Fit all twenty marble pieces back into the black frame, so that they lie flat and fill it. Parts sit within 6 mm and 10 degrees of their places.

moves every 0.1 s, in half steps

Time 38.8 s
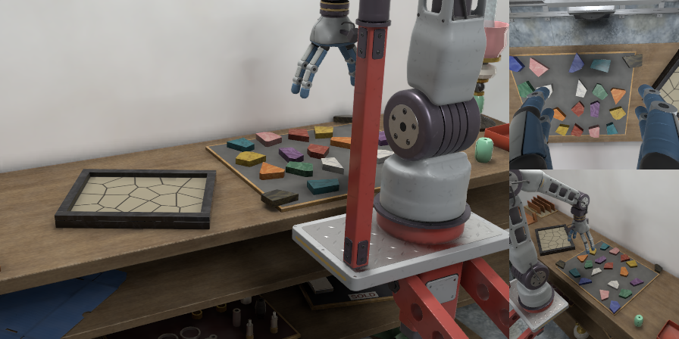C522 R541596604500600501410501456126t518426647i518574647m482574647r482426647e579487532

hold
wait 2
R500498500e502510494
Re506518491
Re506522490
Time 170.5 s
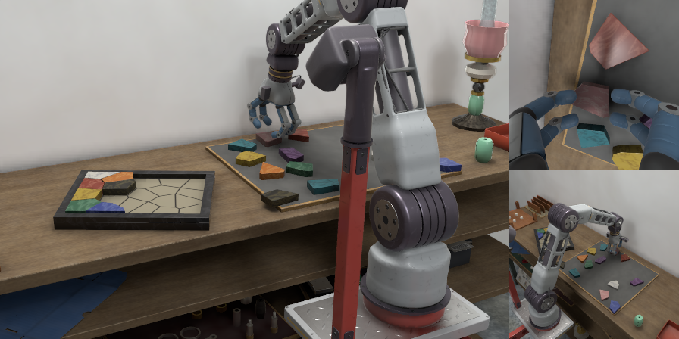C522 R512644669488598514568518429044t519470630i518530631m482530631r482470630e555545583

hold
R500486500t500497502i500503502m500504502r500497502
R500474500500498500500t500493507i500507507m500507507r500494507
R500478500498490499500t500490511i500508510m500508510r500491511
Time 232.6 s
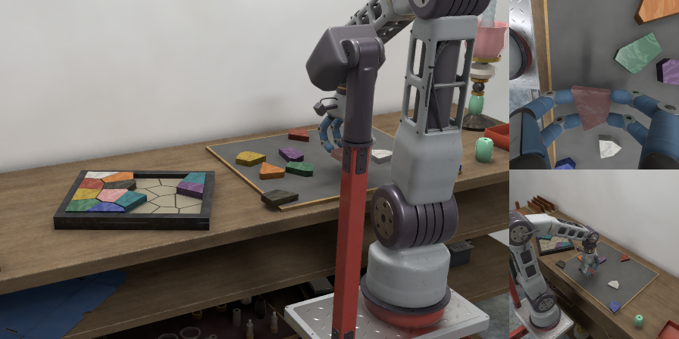C522 R551639612501600501441499581044t519468632i518528630m482525630r482475630e578535533

R441500487499462502500
R442500489499462502500t500512496i500482492
R442500487500462500500
R441500487500462500500
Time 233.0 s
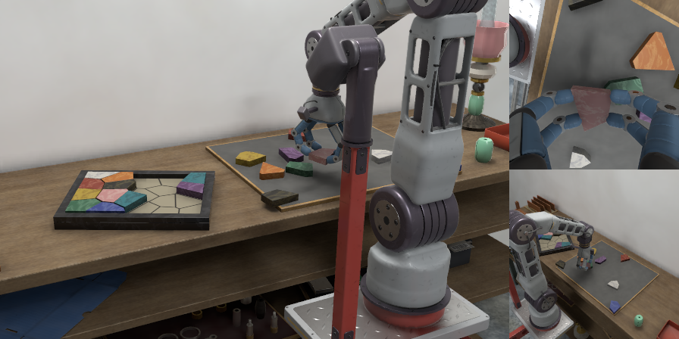C522 R538639610501600501421500561044t519468633i518528630m482524630r482475630e578535536

R441500487497462501500
R441500487497462501500
R442500487499462502500
R442500487500462500500
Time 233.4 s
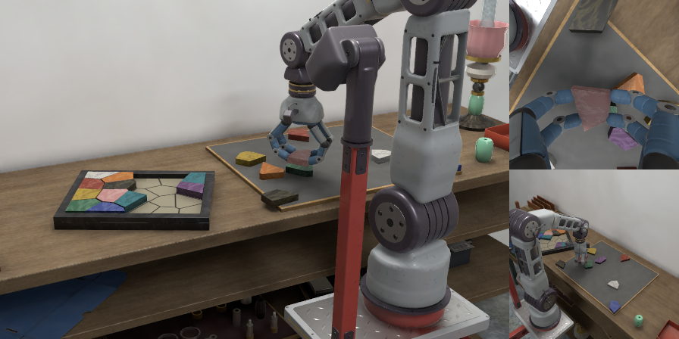C522 R525639607500600500407500536044t519468633i518528630m482524630r482475630e575534540

R441500487500462500500
R441500487499462502500
R442500489499462502500
R442500487500462500500
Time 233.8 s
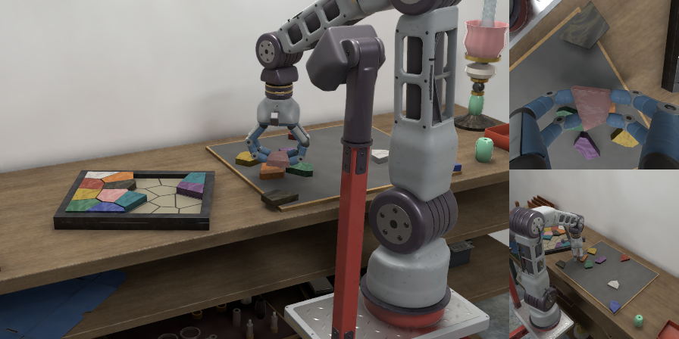C522 R513639604501600500400501508044t519468633i518528630m482524630r482475630e571535545

R441500487500462500500
R441500487499462502500
R441500487499462502500
R442500487500462500500
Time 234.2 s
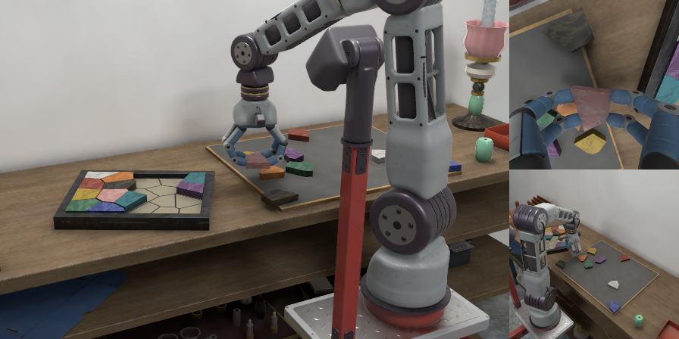C522 R500639602501600501402501479044t519468633i518528630m482524630r482475630e564535549

R442500487500460500500
R441500487499462502500
R441500487499462502500
R442500487500462500500
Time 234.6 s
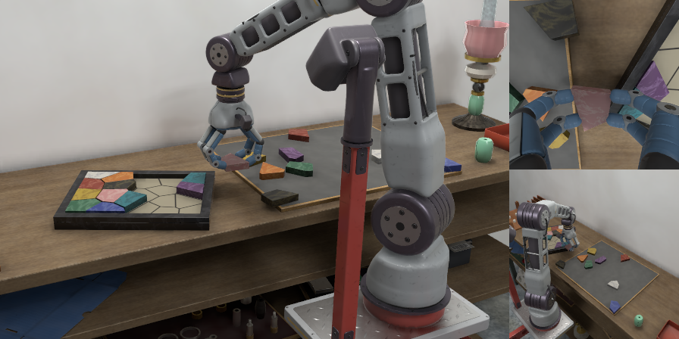C522 R487639599501600501412501452044t519468633i518528630m482524630r482475630e557537552

R442500487500462500500
R442500487500462500500
R442502489499462502500
R440500489499462502500
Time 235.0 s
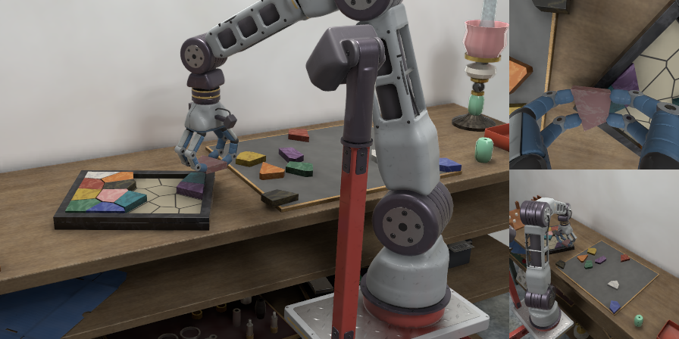C522 R476639596501600501427502431044t519468633i518528630m482524630r482475630e549539555

R441500487500462500500
R443502486500462500500
R442504487500462500500
R442504487499462502500
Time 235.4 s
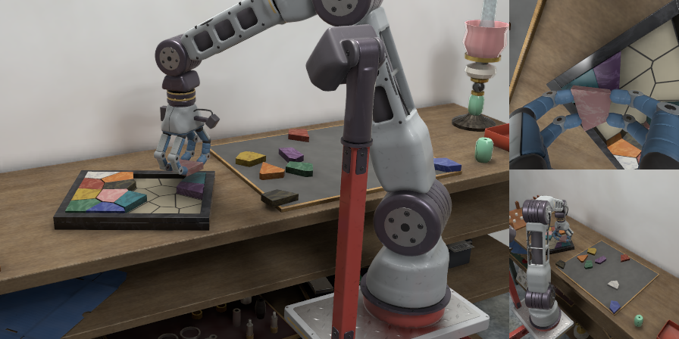C522 R462640594501600501453502412044t519468633i518528630m482524630r482475630e539542557

R444508488499462502500
R453510489500468500500
R461512491500474500500
R476512495500480500500
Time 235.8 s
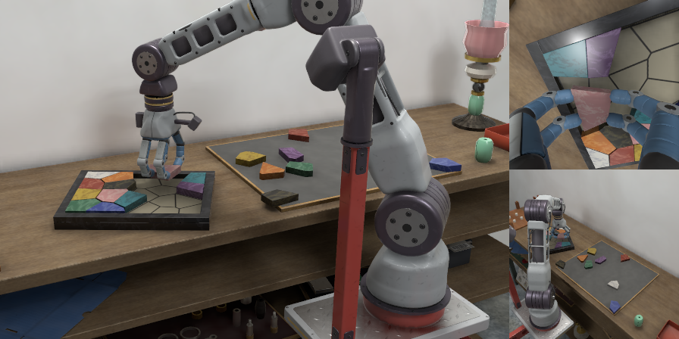C522 R451642591501600501476501403044t519468633i518528630m482524630r482475630e531545558

R489512500500488500500
R496506500499494502500
hold
hold
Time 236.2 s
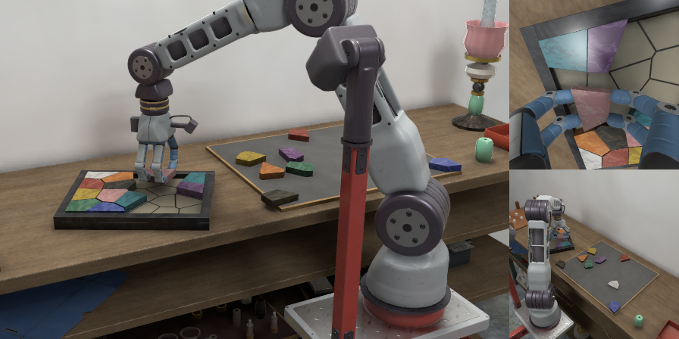C522 R450643591501600501482501402044t519468633i518528630m482524630r482475630e530546559

R503514499t500509497i500486495m500488495r500513495
R504526500t500503499i500495499m500495499r500505499
R502524501t500500501i500500501m500500501r500500501
R502514501t500499501i500501500m500501500r500499500
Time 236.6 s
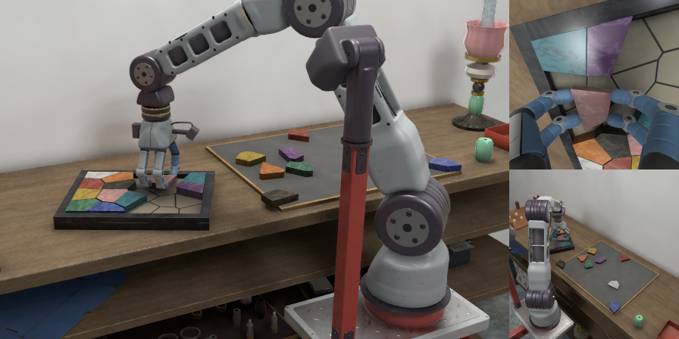C522 R450647591500600501482501402046t519467633i518529630m482525631r482474631e529547559

R500504500t500499502
R501496498502500501500t500499502i500500499m500501499r500499499
R501492498509500499500t500496505i500502501m500503499r500498499
R500488500516502498500t500495506i500506506m500507502r500493502
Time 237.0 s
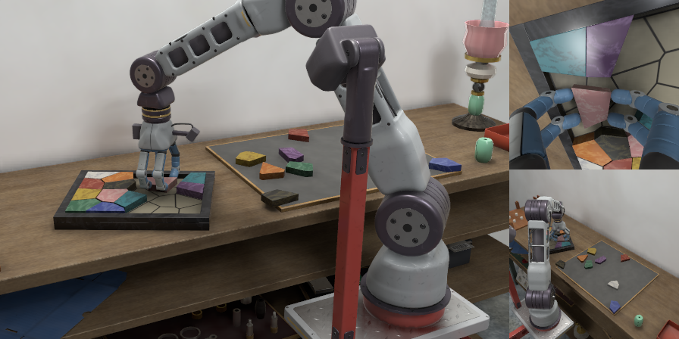C522 R450647591500600503482503402050t519464637i518530630m482527630r482472630e529546558

R498486504519510497500m500509506r500491506
R500486506517518496500t499500500i500504504m500507506
R500492506510526496500t500499499m500504504r500497503
R498498504505530498500t500502497
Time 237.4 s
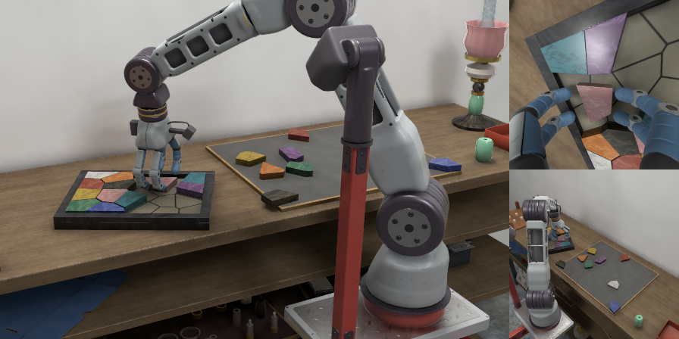C522 R450644592504599514470515406059t518461640i518536636m482536636r482463636e529546556

R500502504501530498500t500502497
R500500504500530500500
R500500504500532500500t500501499
R502500505500530500500
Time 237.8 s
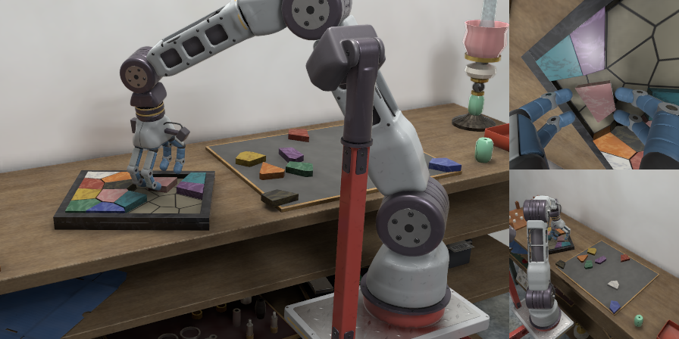C522 R450644593507599514452515414057t519463637i518537636m482536637r482463636e527547557

R507502509500518500500
R512500513
R517500518
R520500521
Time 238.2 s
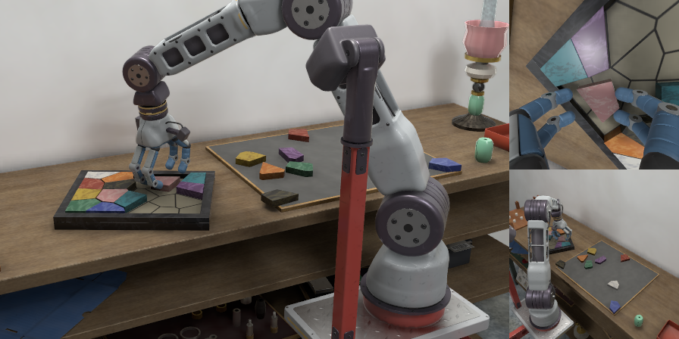C522 R453645596509599513442515420057t519463637i518537636m482536637r482463636e528547558

R521498522
R520500519
R516500515
R512500513
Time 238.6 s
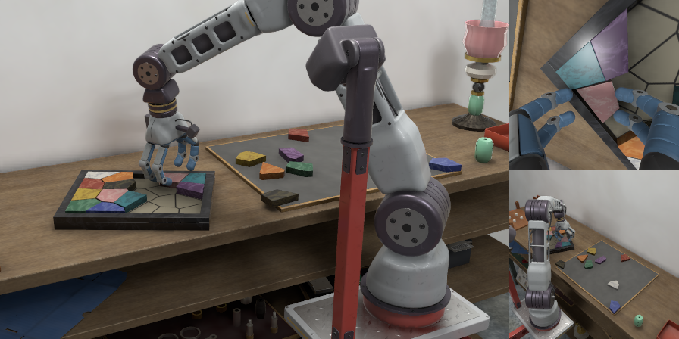C522 R456645600508599513442515420057t519463637i518537636m482536637r482463636e530546559

R507500509
R505500504
hold
hold
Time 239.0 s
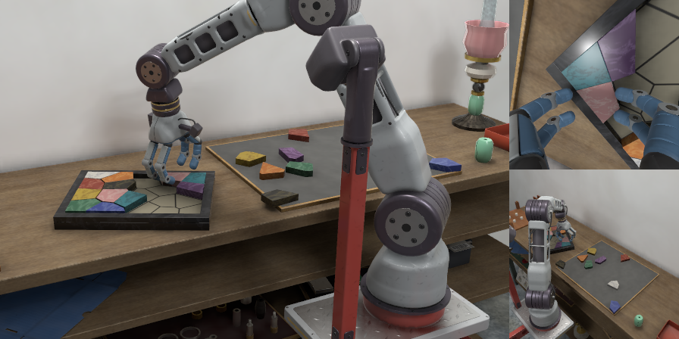C522 R458645601509599513442515420057t519463637i518537636m482537637r482463636e531546560

hold
R498496499t500499502i500502503m500503503r500498503
R497490497m500503504
R499478497500502500500t500499502m500502503
R503468497500506500500i500500501m500500501
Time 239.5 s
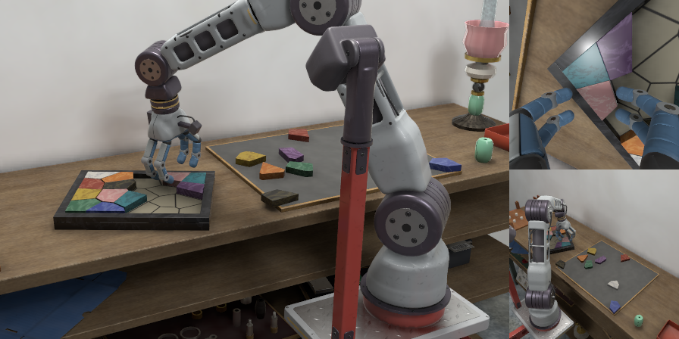C522 R458643601509599513442516420060t519462639i518539639m482540640r482461639e532545559

R514474493499516502500r500500501
R524484488497526501500t500499501
R534490486497532501500
R540492486497536501500t500499500
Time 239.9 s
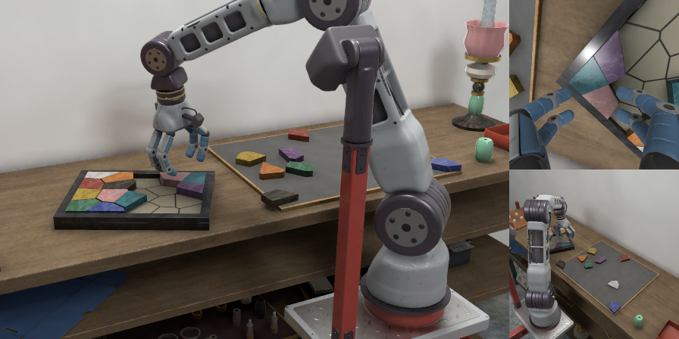C522 R462638598509599510429514431061t519461640i518539639m482540640r482461640e536543558

R543494485499540502500
R542496482499540502500
R540496482498538504500
R541498484497538503500
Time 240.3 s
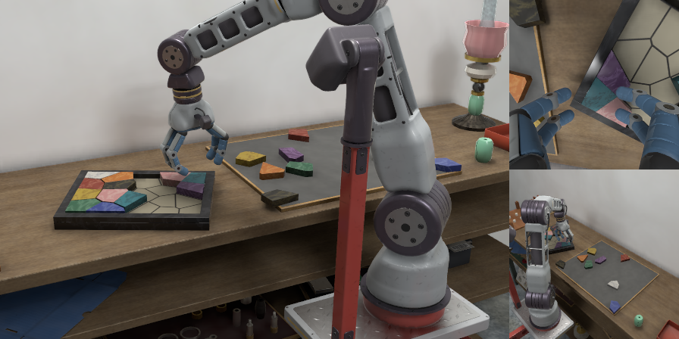C522 R471637595509599506412511454062t519461640i518539639m482540640r482461640e544540555

R542500482497538501500
R542500482499538502500
R541498484499540502500
R541498484499540502500
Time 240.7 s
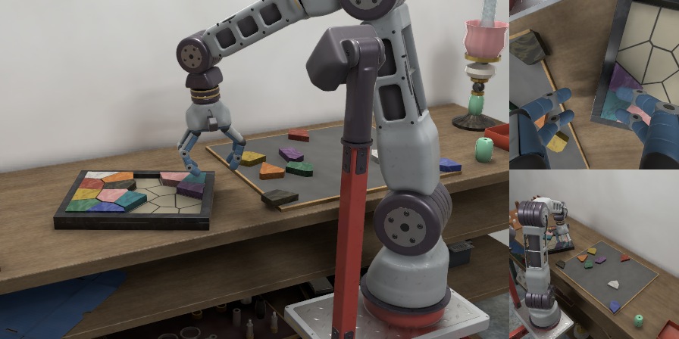C522 R480637591509600503402509482062t519461640i518539639m482540640r482461640e552538552

R542500482499538502500
R544500483500538504500
R544498483500538504500
R542498482501538503500
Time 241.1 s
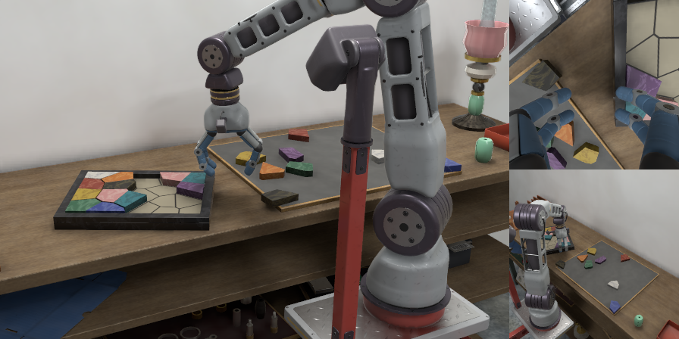C522 R488637588506600501400506507062t519461640i518539639m482540640r482461640e561536548

R542500482499538502500
R542500482499538502500
R542500482501538503500
R542502482501538503500
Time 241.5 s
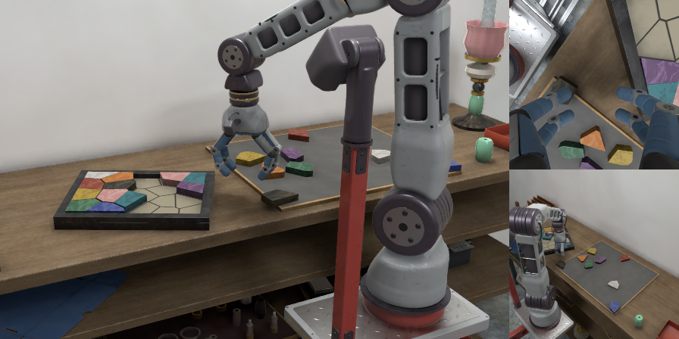C522 R497637584504600499406504535062t519461640i518539639m482540640r482461640e570535543

R542504482501540503500
R541506484502540501500
R539510483502538501500
R537514483502536501500
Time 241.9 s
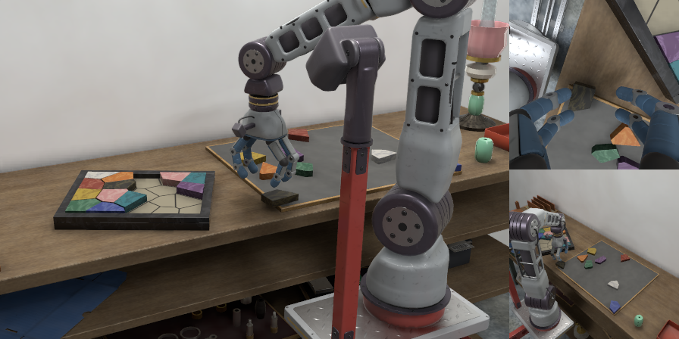C522 R506638580502600500421502561062t519461640i518539639m482540640r482461640e579535539

R531518487502532501500
R523520492502528501500
R511518494502520501500
R503512497502512501500
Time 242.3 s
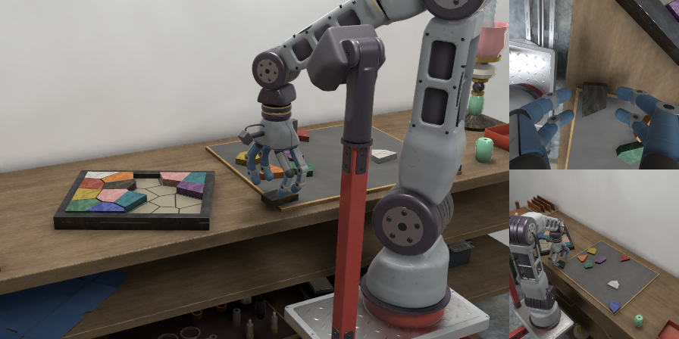C522 R512643577501600501438499578062t519461640i518539639m482540640r482461640e583535536

R500506500
R500502500500502500500
hold
hold
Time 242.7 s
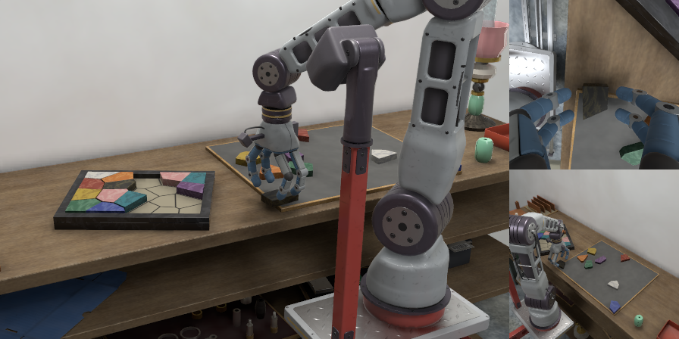C522 R512644577500600501440499580062t519461640i518539639m482540640r482461640e582535536

R501516503497500501500t500502498i500498498m500498498r500502498
R500530504497500503500t500505493i500495493m500495493r500505493
R500532504497500503500m500495493
R501526503t500503496i500496494m500496493r500504493
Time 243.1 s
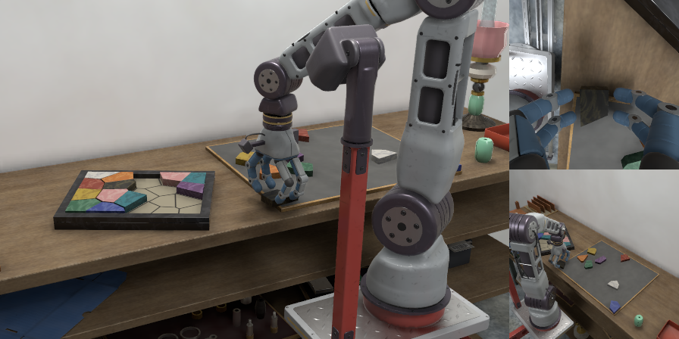C522 R512648578499600499440500580052t519466634i518534634m482534634r482466634e580535538

R500518500t500501498i500496497m500495496r500504496
Rt500501499i500495498m500495498r500505498
Rt500502498m500495499
Rt500503499i500495500m500495500r500505500
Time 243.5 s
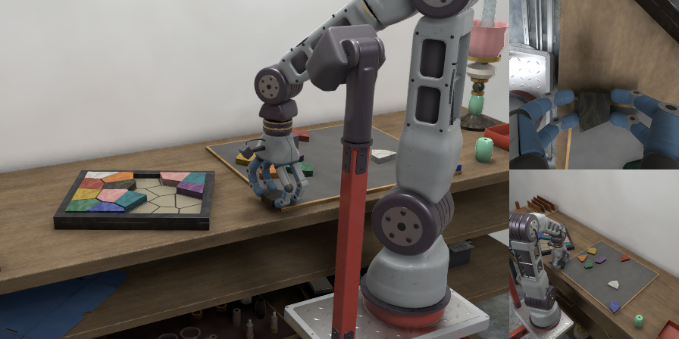C522 R512651578499600499440500580046t519467632i518529631m482529631r482471631e578535539

Rt500504499i500495500m500498500r500501500
Rt500504500i500499500m500501500r500500499
Rt500503500i500501500m500501500r500500499
Rt500501499i500498499m500498499r500502499
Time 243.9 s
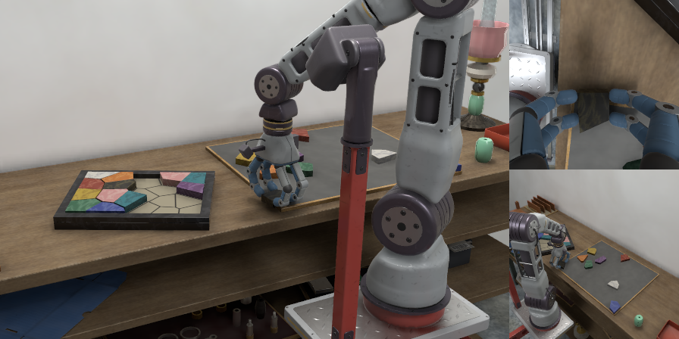C522 R512651578499600499440500580040t519471631i518527631m482529631r482470631e578535539

Rt500504498i500490497m500491497r500508498
Rt500509496i500484493m500485494r500515495
Rt500511496i500482492m500482493r500518493
hold
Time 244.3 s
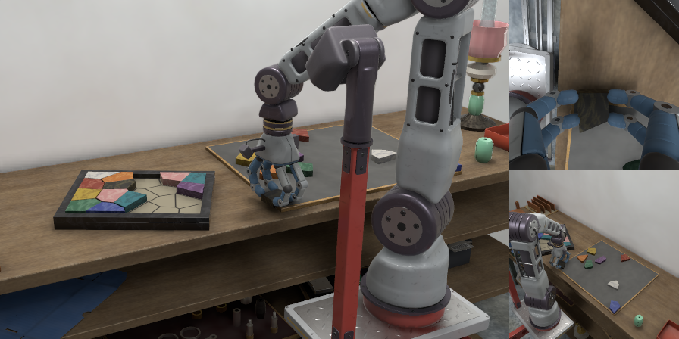C522 R512651578499600499440500580036t519473630i518525630m482526630r482472630e578535539

Rm500485494
R500496500
R500490500
R500476500
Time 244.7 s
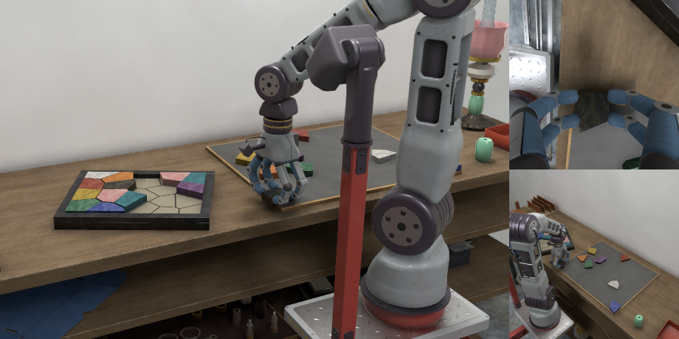C522 R512649578499600499440500580036t519473631i518525630m482526630r482472630e579535538

R496464498500496500500
R479462494500484500500
R461466489500474500500
R445474482501468498500
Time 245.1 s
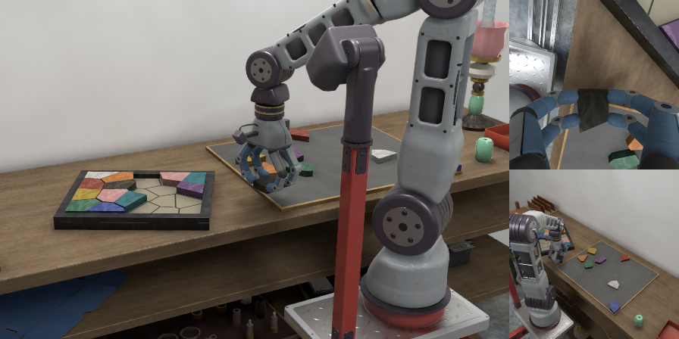C522 R508642577499600499432500573036t519473631i518525630m482526630r482472630e580535538

R435482480501464498500
R428492480500462500500
R428496480500462500500
R429500478500464500500
